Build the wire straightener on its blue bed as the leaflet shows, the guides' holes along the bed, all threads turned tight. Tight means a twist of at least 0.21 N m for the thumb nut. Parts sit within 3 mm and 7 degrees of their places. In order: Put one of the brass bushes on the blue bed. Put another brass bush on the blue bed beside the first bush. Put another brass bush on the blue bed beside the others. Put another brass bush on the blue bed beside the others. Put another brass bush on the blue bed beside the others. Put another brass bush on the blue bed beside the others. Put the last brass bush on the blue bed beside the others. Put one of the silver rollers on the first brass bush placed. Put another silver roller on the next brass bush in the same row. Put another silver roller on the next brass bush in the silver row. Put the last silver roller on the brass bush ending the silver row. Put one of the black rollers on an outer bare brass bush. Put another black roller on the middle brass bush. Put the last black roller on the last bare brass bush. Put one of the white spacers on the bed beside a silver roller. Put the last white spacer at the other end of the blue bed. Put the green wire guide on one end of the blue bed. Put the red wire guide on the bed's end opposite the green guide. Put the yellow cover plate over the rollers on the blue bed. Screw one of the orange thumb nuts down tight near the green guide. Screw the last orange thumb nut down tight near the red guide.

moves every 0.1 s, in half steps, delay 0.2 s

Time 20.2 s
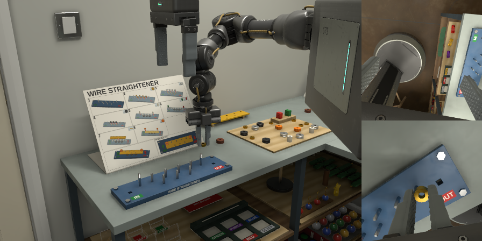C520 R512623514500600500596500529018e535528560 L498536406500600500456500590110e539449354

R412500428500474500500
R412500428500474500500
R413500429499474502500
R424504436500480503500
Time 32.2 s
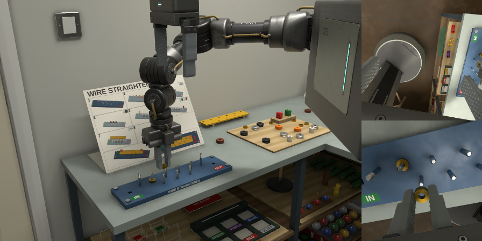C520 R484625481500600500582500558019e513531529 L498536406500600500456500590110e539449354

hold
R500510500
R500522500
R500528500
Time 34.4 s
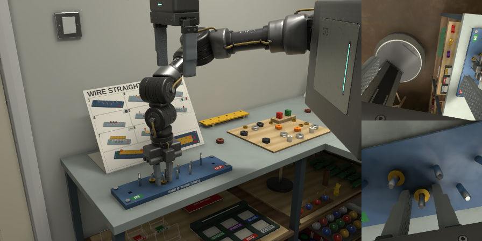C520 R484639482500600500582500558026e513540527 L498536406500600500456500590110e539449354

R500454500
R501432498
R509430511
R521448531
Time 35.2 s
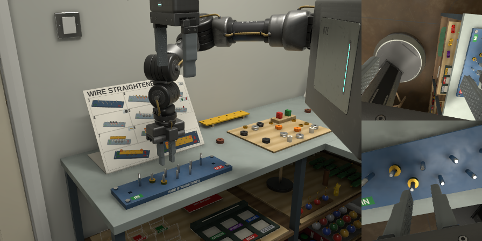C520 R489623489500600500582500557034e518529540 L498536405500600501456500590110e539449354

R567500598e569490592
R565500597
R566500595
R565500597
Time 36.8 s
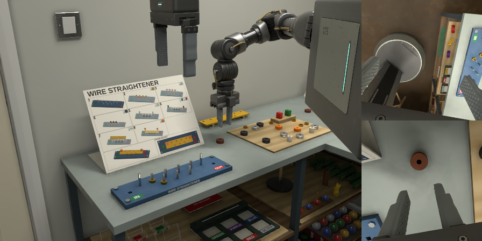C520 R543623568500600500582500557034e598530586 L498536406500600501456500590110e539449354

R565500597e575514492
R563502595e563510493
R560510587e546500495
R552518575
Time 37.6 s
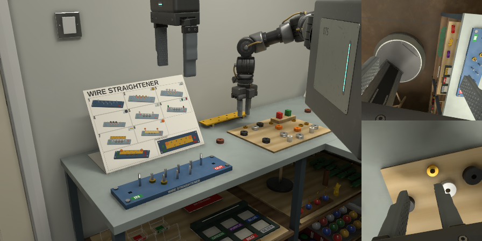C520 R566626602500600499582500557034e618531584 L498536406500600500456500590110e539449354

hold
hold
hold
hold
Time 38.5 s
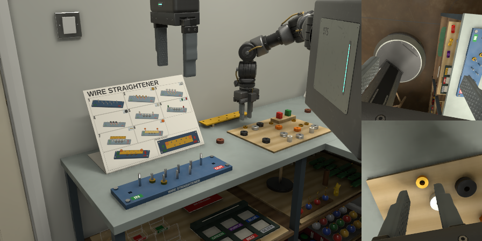C520 R568633605500600500582500557034e616531585 L498536406500600500456500590110e539449354

R500532500
R500520500
R501512498
R500506500
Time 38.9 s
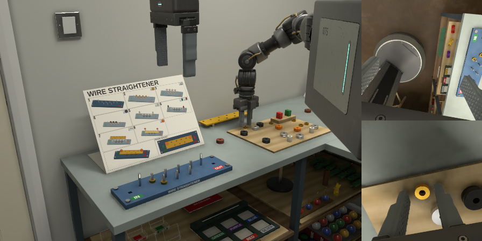C520 R568640605500600500582500557034e612532585 L498536406500600500456500590110e539449354

hold
R500500500
hold
R501498498500500500476
hold
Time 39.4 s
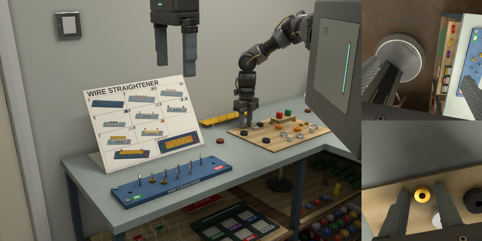C520 R568641605500600500582500557034e611532585 L498536406500600500456500590110e539449354

R500500500
hold
hold
hold
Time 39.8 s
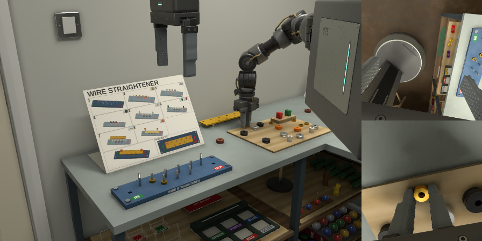C520 R568641605500600500582500557019e611532585 L498536406500600500456500590110e539449354

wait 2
R500484500
R500464500
R498438499
R495420493
R481426473
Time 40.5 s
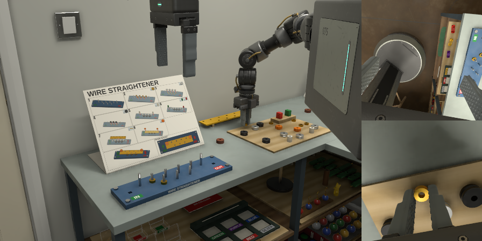C520 R568634605500600500582500557019e615531585 L498536406500600500456500590110e539449354

R464448449
R447474426
R436490412
R429498404
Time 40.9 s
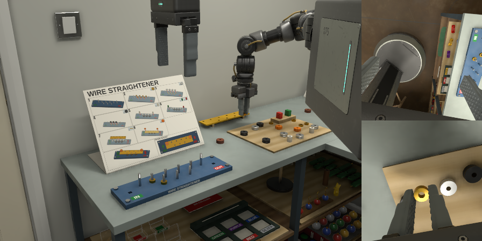C520 R561623596500600500582500557019e616530585 L498536406500600500456500590110e539449354

R429498404
R431500405
R434500405
R432500404
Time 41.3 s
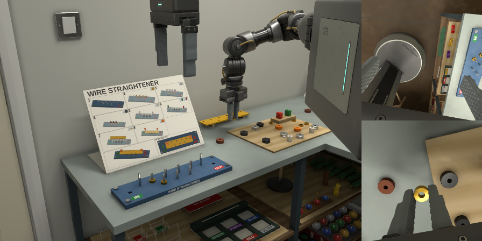C520 R547623577500600500582500557019e602530586 L498536406500600500456500590110e539449354

R431500405e398496490 Le500500500
R431500405
R430498407
R432500404
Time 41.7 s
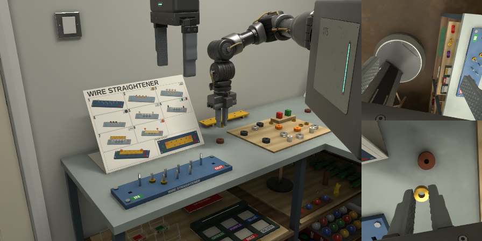C520 R533623557500600500582500557019e581530584 L498536406500600500456500590110e539449354

R431500405
R431498405
R432498406e392496445
R431500405
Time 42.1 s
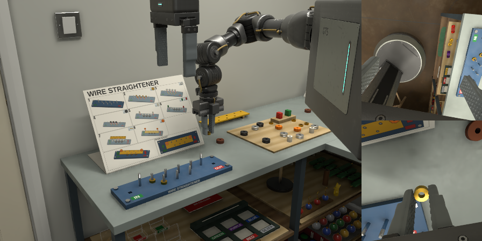C520 R519623538500600500582500557019e559531577 L498536406500600500456500590110e539449354

R431500405
R432500404e406492426
R434498405e408484420
R432498406e418486415
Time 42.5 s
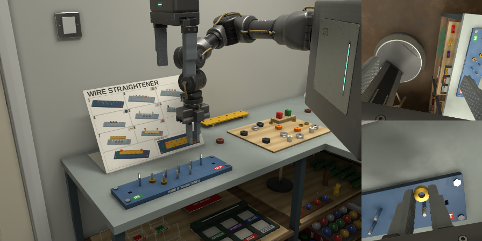C520 R505623519500600500582500557019e538530563 L498536406500600500456500590110e539449354

R432500406
R438504416
R445508425
R458510444
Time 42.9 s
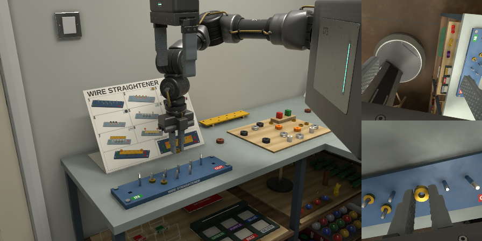C520 R491623500501600500582500557019e522529545 L498536405500600500456500590110e539449354

R473510461
R487506481
hold
hold
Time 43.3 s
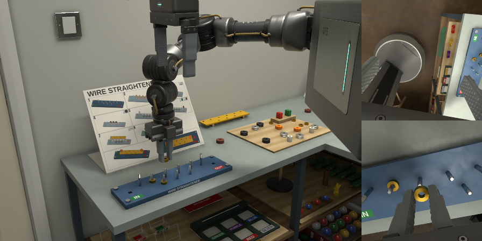C520 R485625491500600500582500557019e516531536 L498536405500600500456500590110e539449354

hold
hold
R501510498
R501522498
R501528498
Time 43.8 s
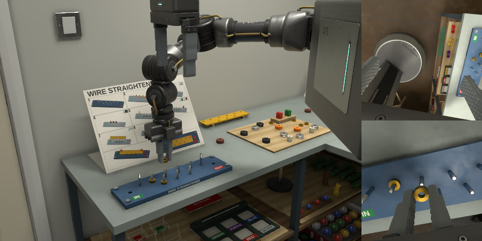C520 R485625491500600500582500557019e516531536 L498536406500600500456500590110e539449354

R500526500
R500526500
R500526500
R501530498
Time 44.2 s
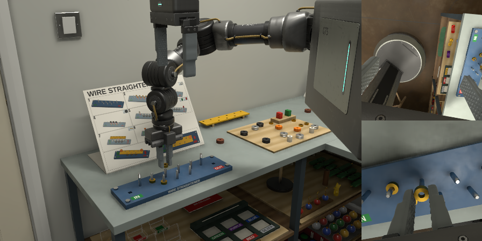C520 R485630491500600500582500557019e516535535 L498536406500600500456500590110e539449354

R501536498
R500530500
R500520500
hold
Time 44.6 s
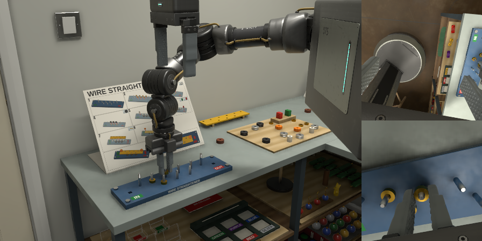C520 R485637491500600500582500557019e516539534 L498536406500600500456500590110e539449354

hold
hold
R500500500500500500510
R500500500500500500507
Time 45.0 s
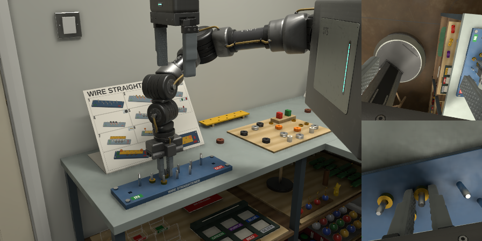C520 R485639491500600500582500557019e516540534 L498536406500600500456500590110e539449354

hold
hold
R500490500
R500474500
R500452500
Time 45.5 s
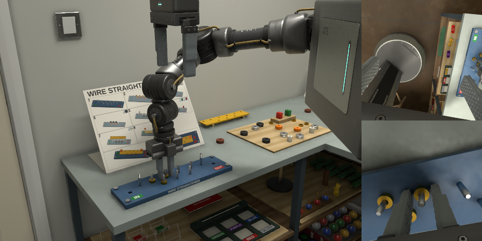C520 R485639491500600500582500557026e516540534 L498536406500600500456500590110e539449354

R500434500e499450507
R512432510500498500500e507450519 Le500500503
R532448524500494500500
R558472543501492498508
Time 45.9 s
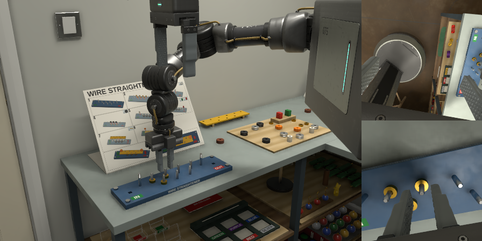C520 R485628491500600500582500557026e517531537 L498536406500600500456500590110e539449354

R575486560500488500500
R588496572500486500500
R593500576498484499500
R593500573500486497500
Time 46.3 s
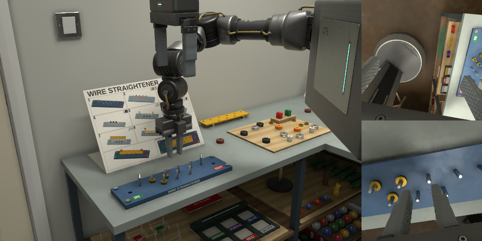C520 R497623501499600500578500563034e526529551 L498536406500600501456500590110e539449354

R593500573501486498500e576496574
R591500572500486500500e586494572
R593500573500484500500
R591500575500484500500
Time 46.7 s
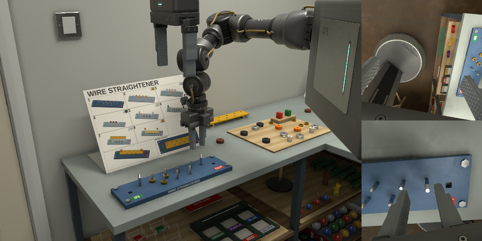C520 R516623516500600500571500570034e543528567 L498536406500600501456500590110e539449354

R591500575501486498500
R593500573501486498500
R593500573501486498500
R593500573500486500500
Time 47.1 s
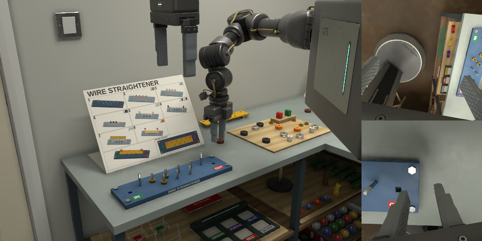C520 R535623531500600500563500577034e566529580 L498536406500600500456500590110e539449354

R590500573500486500500
R591500575500484500500
R591500572500484500500
R593500570500486500500
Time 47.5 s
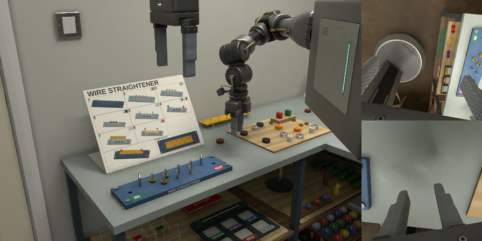C520 R553623546499600500555500584034e597531586 L498536406500600501456500590110e539449354

R593500573501486498500e639490481
R593500573501484498500e626474475
R593500576501484498500e618464466
R590498573500484500500
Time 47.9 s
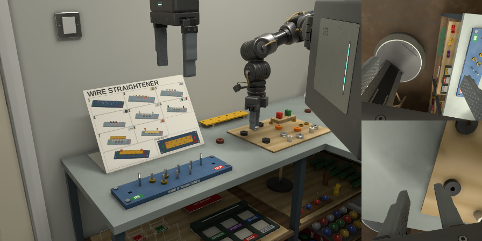C520 R572623561500600500546500589034e626529582 L498536406500600501456500590110e539449354

R590498573500486500500
R590500573502486501500
R591500575500484500500
R591500575500484500500e562490461
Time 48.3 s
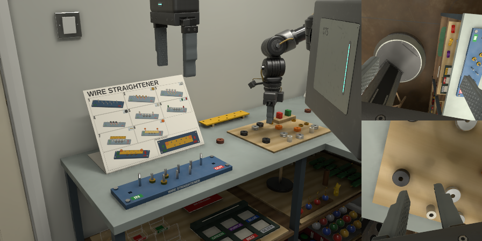C520 R591622576500600499536500593034e646524574 L498536406500600501456500590110e539449354

R590500573500484500500
R591500572503486500500
R593500573503486500500
R585508567501486498500
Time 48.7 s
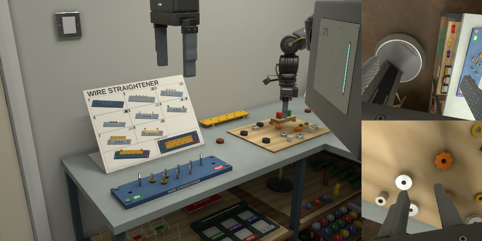C520 R610623591500600499526501597034e657521567 L498536406500600501456500590110e539449354

R572518558500490500500e507508495
R555526544500494500500
R538526532
R524518521
